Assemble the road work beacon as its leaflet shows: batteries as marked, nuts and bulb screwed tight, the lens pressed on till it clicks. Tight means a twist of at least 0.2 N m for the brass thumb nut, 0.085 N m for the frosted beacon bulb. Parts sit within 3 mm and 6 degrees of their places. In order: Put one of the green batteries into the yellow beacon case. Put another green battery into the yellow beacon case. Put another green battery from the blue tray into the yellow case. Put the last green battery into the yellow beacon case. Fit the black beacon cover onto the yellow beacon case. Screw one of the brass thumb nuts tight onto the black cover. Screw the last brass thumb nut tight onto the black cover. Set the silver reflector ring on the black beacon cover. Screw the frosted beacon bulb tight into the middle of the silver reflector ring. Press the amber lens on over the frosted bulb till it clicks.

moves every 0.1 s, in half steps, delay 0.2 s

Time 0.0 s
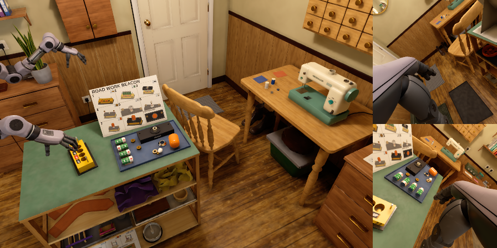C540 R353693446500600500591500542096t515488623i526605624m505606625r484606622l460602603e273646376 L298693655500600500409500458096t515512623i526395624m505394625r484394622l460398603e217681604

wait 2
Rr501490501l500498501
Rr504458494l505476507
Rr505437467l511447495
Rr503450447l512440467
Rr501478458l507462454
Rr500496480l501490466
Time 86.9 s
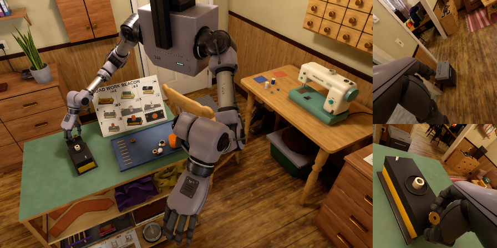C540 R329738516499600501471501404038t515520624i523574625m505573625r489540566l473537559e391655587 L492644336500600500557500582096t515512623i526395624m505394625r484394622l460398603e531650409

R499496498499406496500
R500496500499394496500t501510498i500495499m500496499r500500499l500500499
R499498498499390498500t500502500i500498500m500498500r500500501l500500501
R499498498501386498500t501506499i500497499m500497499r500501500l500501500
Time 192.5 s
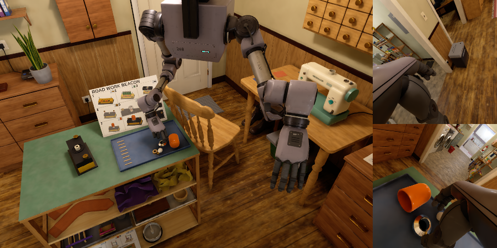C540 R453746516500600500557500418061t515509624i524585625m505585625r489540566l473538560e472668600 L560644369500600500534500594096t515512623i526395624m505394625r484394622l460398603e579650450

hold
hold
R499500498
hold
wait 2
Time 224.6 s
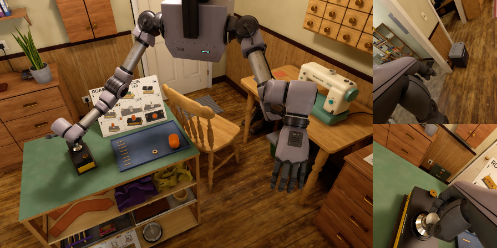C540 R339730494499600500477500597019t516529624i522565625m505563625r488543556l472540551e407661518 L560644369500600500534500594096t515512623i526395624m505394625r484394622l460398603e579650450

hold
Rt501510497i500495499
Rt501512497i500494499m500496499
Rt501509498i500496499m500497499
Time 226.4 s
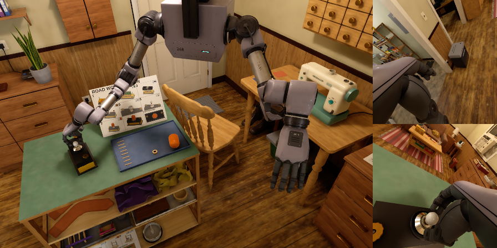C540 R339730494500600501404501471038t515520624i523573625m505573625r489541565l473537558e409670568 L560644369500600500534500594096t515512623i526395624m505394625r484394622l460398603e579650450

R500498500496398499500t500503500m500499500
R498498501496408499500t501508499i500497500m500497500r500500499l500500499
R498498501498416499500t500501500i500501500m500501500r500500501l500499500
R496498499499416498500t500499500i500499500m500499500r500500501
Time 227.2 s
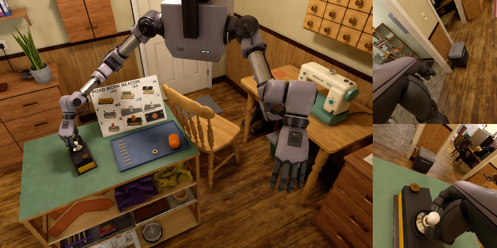C540 R339731495499600502508502400031t515525624i523571625m505570625r489540566l473537560e390653570 L560644369500600500534500594096t515512623i526395624m505394625r484394622l460398603e579650450

R503496495497450497500t500504500i500501500m500495500
R504498499i500502500
R502500501501502498500t500501500i500499500m500500499
Rt500505499i500496500m500499499r500500498l500500499
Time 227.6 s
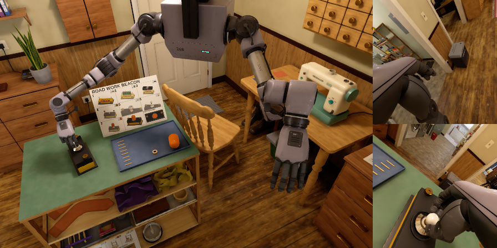C540 R339730494499600500544500410023t515529624i522569625m505565625r489540566l473538560e388653557 L560644369500600500534500594096t515512623i526395624m505394625r484394622l460398603e579650450

R500500500500508500500t501510497i499493499m500496498r500500497l500500497
R500500500500524500500t501511497r500500497
R498502501500556500500t501508498i500496499m500495499r500500497l500500498
R500502500500582500500r500500497l500500498
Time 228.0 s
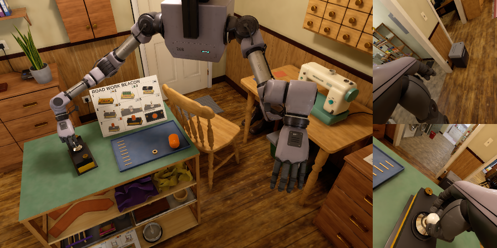C540 R339730495500600500536500407020t515530624i522565625m505565625r489540564l473538557e388653560 L560644369500600500534500594096t515512623i526395624m505394625r484394622l460398603e579650450

R500500500501590502500t501509498i500496499m500494499r500500497l500500498
R500500500499586502500t501510497i500495499m500493498r500500497l500500498
R500502500498582501500t501511496i500494498r500501497l500500498
R500500500498584501500r500501497l500501498
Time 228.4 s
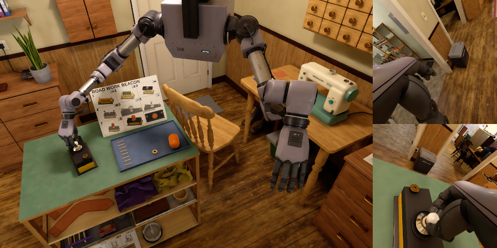C540 R339730494500600501478501402019t516531624i522565625m505565625r489540560l473538555e393654575 L561644369500600500534500594096t515512623i526395624m505394625r484394622l460398603e580650450

R500500500499584502500t501511497l500501498
R500502500501590502500r500501498l500501498
R498502501501602502500
R498502501501612502500
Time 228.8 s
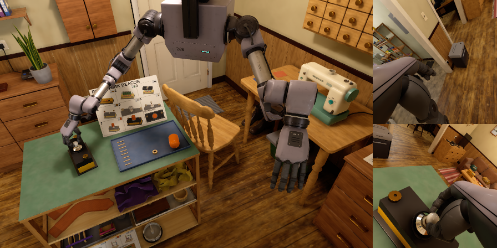C540 R339730494501600500426501433019t516531624i522565625m505565625r488541557l473539552e403663576 L560644369500600500534500594096t515512623i526395624m505394625r484394622l460398603e579650450

R498500501502616501500t500511497m500493497r500501499l500501499
R497500503502616501500
R499500502502618501500
R499500502504616501500
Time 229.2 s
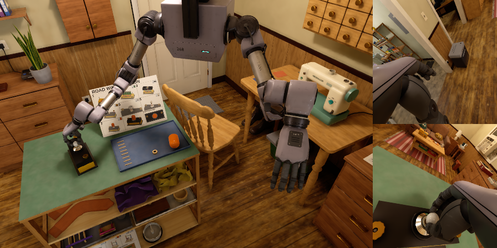C540 R339730494501600498400501507019t516530624i522565624m505564625r488543555l472540551e412673559 L561644369500600500534500594096t515512623i526395624m505394625r484394622l460398603e579650450

R499502502504616499500
R499500502502616499500
R499500504502616499500
R501500504504594499500
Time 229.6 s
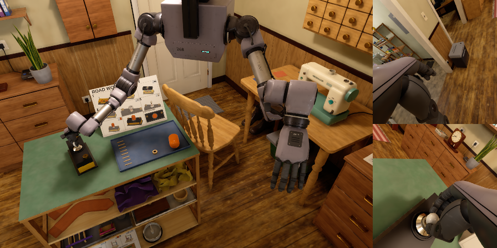C540 R339730494500600499438501578019t515530624i522564624m505563624r488543555l472540551e411670533 L560644369500600500534500594096t515512623i526395624m505394625r484394622l460398603e579650450

R503500503504550499500
hold
hold
Rt500513496i500496499m500495498
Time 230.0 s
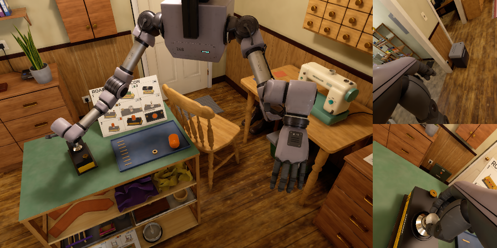C540 R339730494500600500477500597019t515530624i522564624m505563625r488543555l472540551e407661518 L560644369500600500534500594096t515512623i526395624m505394625r484394622l460398603e579650450

R501502504500498500500t500508498i500498500m500497499
Rt500501500i500499500m500499500
R501502504500492500500t500499500i500501500m500501500
R501502504500486500500
R501502502500464500500t500500499i500501500m500502500
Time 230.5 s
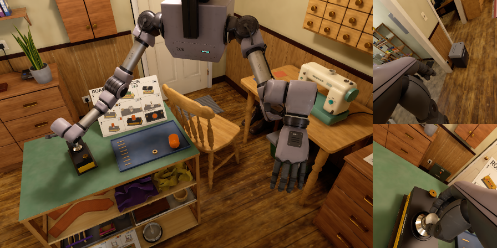C540 R339730494500600500477500597020t516528624i522564625m505564625r488543555l472540551e407661519 L560644369500600500534500594096t515512623i526395624m505394625r484394622l460398603e579650450

R500502500500426500500t499500500i500502500
R501502502500398500500t499496500i500505500m500505500
R503502503500386500500t499492500i501507500m500507500r500498504l500499504
R500500500498382501500i501506501r500499505l501498505
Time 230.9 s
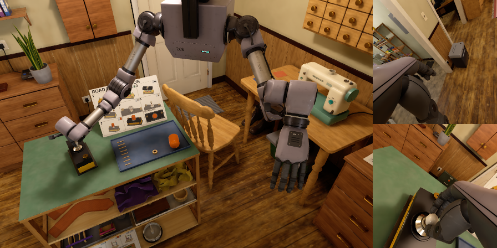C540 R339730494500600500444500583024t516527624i522566624m505566625r488543555l472540551e412670533 L560644369500600500534500594096t515512623i526395624m505394625r484394622l460398603e579650450

R502500499498382501500t500497500i500503501r500499505l501498506
R500498500498382501500m500502500r500499506l500499504
R502498499498384501500r500499505l500500503
R501498498498382501500r500499504l500500502
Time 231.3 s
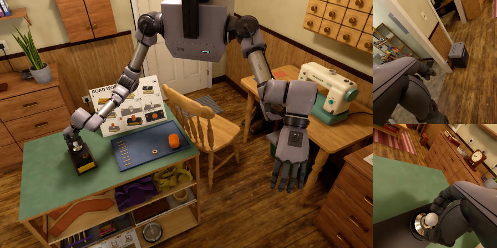C540 R339731495500600501401500516037t515520624i523573625m505572625r488541561l473538557e412673559 L560644369500600500534500594096t515512623i526395624m505394625r484394622l460398603e579650450

R501498498498382499500
R501496498498386499500t500502500i500498500m500498500r500500501
R500494500496400501500t500504500m500499500
R502496499496410499500t500501500
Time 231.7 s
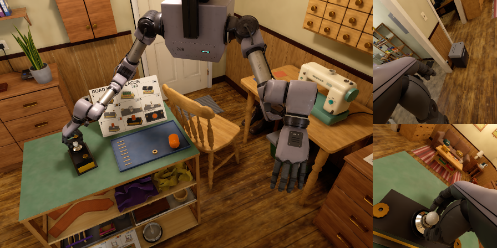C540 R339731495500600502421501438037t515520624i523573625m505573625r489540565l473538559e403663575 L560644369500600500534500594096t515512623i526395624m505394625r484394622l460398603e579650450

R500498500498416499500t500501500i500499500
R499496498498416501500m500499500
R499496498498416501500i500498500
R499496498499412498500t500504500i500495500m500496500
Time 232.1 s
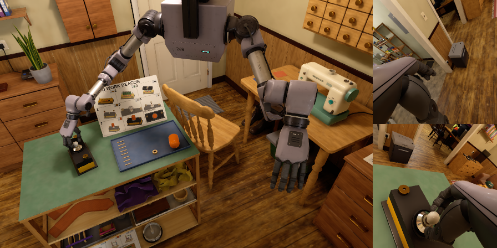C540 R339731495500600501474501404033t515523624i523571625m505572625r489540566l473538559e393654575 L560644369500600500534500594096t515512623i526395624m505394625r484394622l460398603e579650450

R499496498499404498500i499495500
R503496495498424499500t500504500i500499500m500496501
R503498497498462499500t500504500m500496500
Rt500504500m500495500
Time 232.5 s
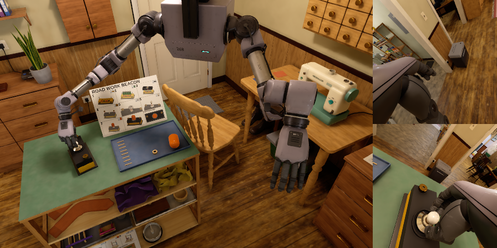C540 R339730495499600501535501406027t515526624i522567626m505568625r489540566l473538559e388653558 L560644369500600500534500594096t515512623i526395624m505394625r484394622l460398603e579650450

R500500500500502500500t500501500i500499500m500498500
R499498498500506500500t500503499i500496499m500498499
R500498500500508500500t501507498i500494499m500497498r500500497l500500498
R498500501500532500500t501505499i500497499m500498499
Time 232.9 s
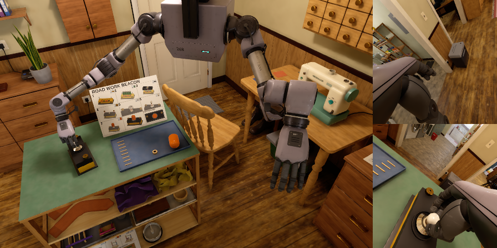C540 R339730495500600500543500410023t515528624i522567626m505566626r489540566l473538559e388653557 L560644369500600500534500594096t515512623i526395624m505394625r484394622l460398603e579650450

R498500501502566501500t500506498i500497499m500497499r500500497l500500497
R501502502500588500500t500508498i500496499m500496499r500500497
R501500502498588501500t500508498i500494499m500495499l500500498
R500500500498584501500t501509498m500494498r500500497l500500498
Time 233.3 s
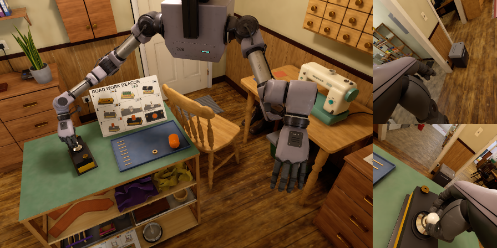C540 R339730495500600502512502401020t515530624i522565625m505565625r489540563l473538557e390653570 L561644369500600500534500594096t515512623i526395624m505394625r484394622l460398603e580650450

R500500500499582502500t501510497i499492498m500493497r500501497l500500498
R500500500499584502500t501511497l500501498
R500500500499584502500m500494498r500501498l500501498
R498500501501594502500r500501498l500501498
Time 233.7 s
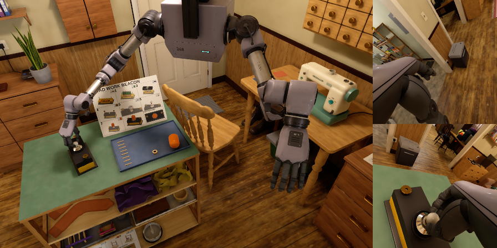C540 R339730494501600500453501412019t515531624i522565625m505565625r488541559l473538554e399659577 L561644369500600500534500594096t515512623i526395624m505394625r484394622l460398603e580650450

R498500501502606501500l500501498
R498500501501614502500
R498500501501614502500
R499500502502614501500
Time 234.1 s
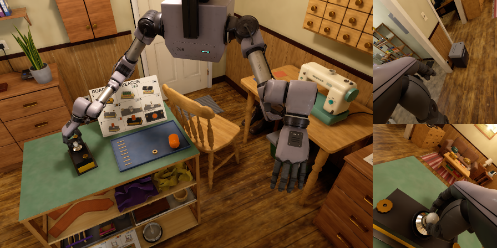C540 R339730494501600500407501463019t515531624i522565625m505565625r488542557l472539552e409670568 L561644369500600500534500594096t515512623i526395624m505394625r484394622l460398603e579650450

R499500502502616501500
R499500502502614501500
R499500502502614499500
R499500504502612499500
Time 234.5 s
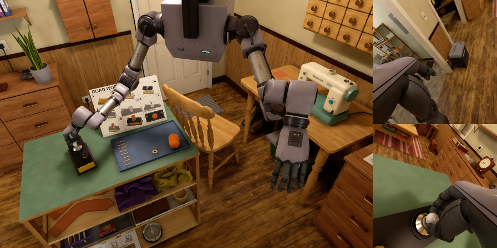C540 R339731494500600499410500544019t516530624i522564625m505564625r488542556l472539551e413673544 L560644369500600500534500594096t515512623i526395624m505394625r484394622l460398603e579650450

R499500504502612499500
R501500504502584499500
R501500504502538499500
hold
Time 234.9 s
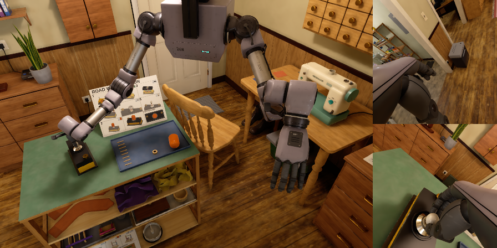C540 R338731494500600499468501595019t515530624i522564625m505563625r488542556l472539551e407662520 L560644369500600500534500594096t515512623i526395624m505394625r484394622l460398603e579650450

R501500504502500499500
hold
Ri500495499m500496499r500501499l500501500
Rt500506498i500497499m500498499
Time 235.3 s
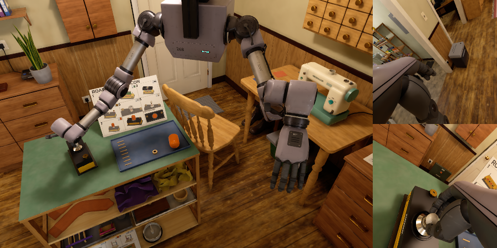C540 R339730494500600500477500597019t515529624i522564625m505563625r488542556l472539551e407661518 L560644369500600500534500594096t515512623i526395624m505394625r484394622l460398603e579650450

Rt500499500i500500499m500500499r500499500l500499500
R501502504500492500500i500501500m500501500r500499501l500499500
R501502502500484500500
R501502502500458500500t499500500i500501501m500502501
R500502500500422500500t500499500i500502500m500502500
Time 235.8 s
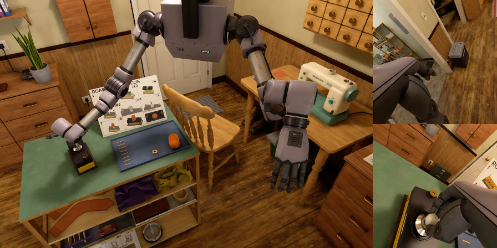C540 R339730494500600500472500596023t516527624i522565625m505564625r488542556l472539551e408662520 L560644369500600500534500594096t515512623i526395624m505394625r484394622l460398603e579650450

R501502504500396500500t500495500i500505500m500506500r500500501l500500501
R501500502500388500500t500493500i501507500m500507500r500499505l500499504
R500500500498386501500m500506500r500499505l500499505
R501500498498388501500t500498500r500499506l500499505
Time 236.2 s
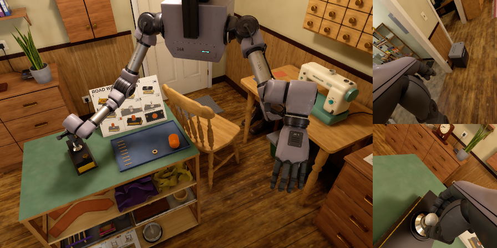C540 R339731495500600501420500560032t515523624i523570625m505570625r488542558l473539553e413672540 L560644369500600500534500594096t515512623i526395624m505394625r484394622l460398603e580650450

R502500499498388501500r500499505l500499504
R500498500498386501500
R500498500498386501500l500500502
R501498498498388499500r500500501
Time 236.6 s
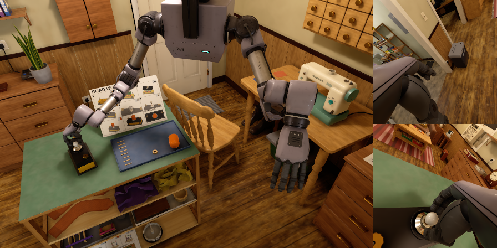C540 R339731495500600501401500485037t515521624i523573625m505573625r489540565l473537558e411671564 L560644369500600500534500594096t515512623i526395624m505394625r484394622l460398603e580650450

R501496498498392499500
R500496500496404499500
R500498500498412499500t500502500i500498500m500499500
R498498501498414499500t500503500
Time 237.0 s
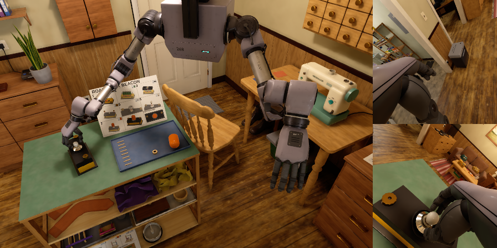C540 R339731494500600501437501422037t515521624i523573625m505573625r489540566l473538559e401661577 L560644369500600500534500594096t515512623i526395624m505394625r484394622l460398603e579650450

R498496501498414499500t500509498i500496499m500496499r500500498l500500499
R498496499498414499500t500501500i500499500m500500501r500500501l500500501
R499498498500412500500m500500501r500500501l500500501
R499496496498408501500t500498501m500500501r500500501
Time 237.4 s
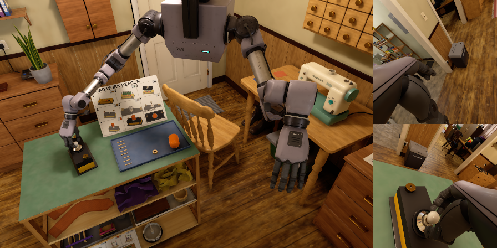C540 R339731495500600501492501400028t515527623i523570625m505570625r489540565l473538559e392654573 L560644369500600500534500594096t515512623i526395624m505394625r484394622l460398603e579650450

R501496496498416499500t500503500i500496500m500495500
R501496498499426498500t500504500i500495500m500494500l500500499
R499498498501434498500t500505500i500495500m500494500
R502498499499448498500t500504500i500495500m500497500
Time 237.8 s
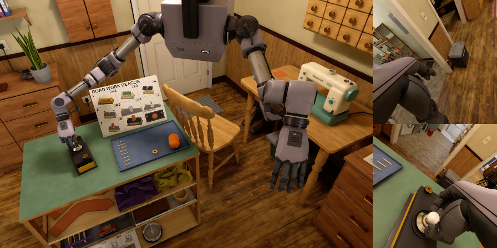C540 R339731495499600500549500413026t515527624i522567625m505567626r489540566l473538560e388653553 L560644369500600500534500594096t515512623i526395624m505394625r484394622l460398603e579650450

R506498498t500504500i500499500m500499499
R505500503502494499500t500502499i500498499m500498499
R502500501502502499500t501509498i500496499m500494498r500500498l500500499
R500500500502504499500t501512496i499493498m500491497r500500497l500500497
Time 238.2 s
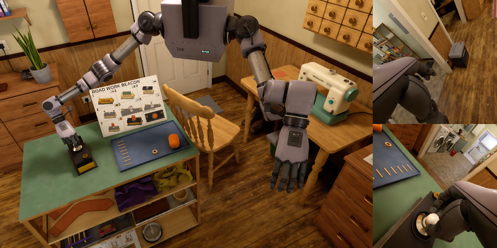C540 R339731495500600499568500426021t515529624i522565625m505566626r489540566l473538559e387650540 L560644369500600500534500594096t515512623i526395624m505394625r484394622l460398603e579650450

R500500500500508500500t501508498i500497499m500495498r500500497
R498502501501526502500t501509498i500497499m500494498r500500497l500500498
R498502501501556502500t502511497i500496499r500500497l500500498
R498500501500576500500t501513496i500494498m500492497r500500497l500500498
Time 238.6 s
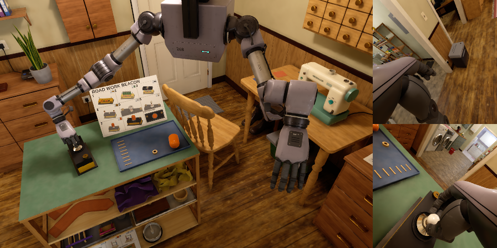C540 R339731495500600500561500421019t515530624i522563625m505564625r489540563l473538556e387651546 L560644369500600500534500594096t515512623i526395624m505394625r484394622l460398603e579650450

R501500502498586501500t501515496i499493498m500491497r500500497l500500498
R501500502498590501500t501516495i499492498m500490496r500501497l500501498
R501502502498590501500r500501497l500501498
R500502500498586501500t501515495l500501498
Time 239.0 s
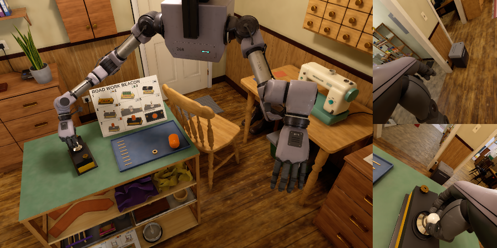C540 R339731495500600501508501400018t515531624i522564625m505565625r489540559l473538554e390653569 L561644369500600500534500594096t515512623i526395624m505394625r484394622l460398603e580650450

R500500500498582501500i499491497r500501498l500501498
R498500501499584502500
R498500501499588502500
R498500501501594502500
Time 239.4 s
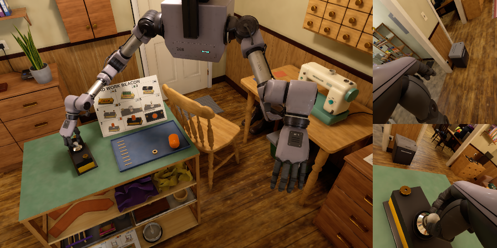C540 R339731494501600501450501414018t515531624i522564625m505565625r488542556l472539551e398659577 L560644369500600500534500594096t515512623i526395624m505394625r484394622l460398603e580650450

R498500501501602502500
R496502501501610502500
R497500503501616502500
R497500503502616501500
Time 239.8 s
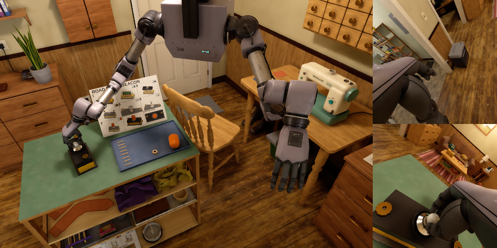C540 R339731494501600499405501468018t515531624i522563625m505565625r488542556l472539551e409669569 L561644369500600500534500594096t515512623i526395624m505394625r484394622l460398603e579650450

R497500505504618501500
R498500507504616501500
R499500504502614501500t506517495i499493498m500491497r500501500l500501500
R501500502502610499500t508518495m500494498
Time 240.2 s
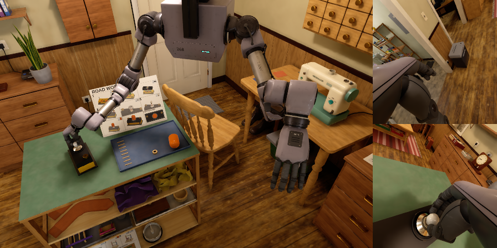C540 R339731494500600499413501548018t511529624i522563625m505562624r488542556l472539551e413673545 L560644369500600500534500594096t515512623i526395624m505394625r484394622l460398603e579650450

R499500498502576499500
Rt510517495i499492498m500499500
R495498497501506502500
Rt512516495i499490497
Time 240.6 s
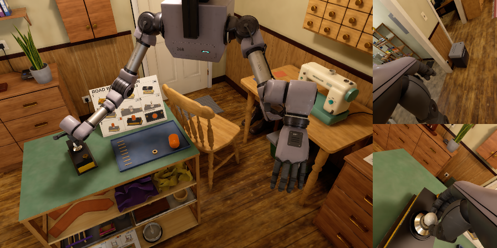C540 R339731495500600500449500586015t510531623i522564625m505559624r488543556l472540551e411668528 L560644369500600500534500594096t515512623i526395624m505394625r484394622l460398603e579650450

hold
Rt510512496i499491497
R491498496498500501500t504505499i500497499
Rt499500500i500501500m500501500
Rt500499500
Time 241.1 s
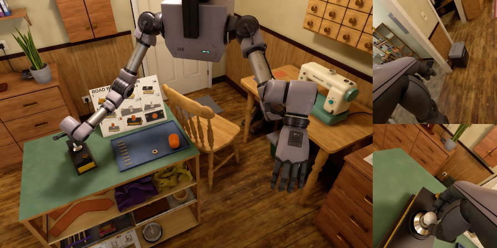C540 R340731495500600501450499587015t510531623i522564625m505559624r488543556l472540551e411668528 L561644369500600500534500594096t515512623i526395624m505394625r484394622l460398603e579650450

Ri500501500m500502500
Rt502499500i500501500m500502500
R495496497t502498500i500503500m500503500
R496474499t503494500i501506500m500509500r500499502l500499502
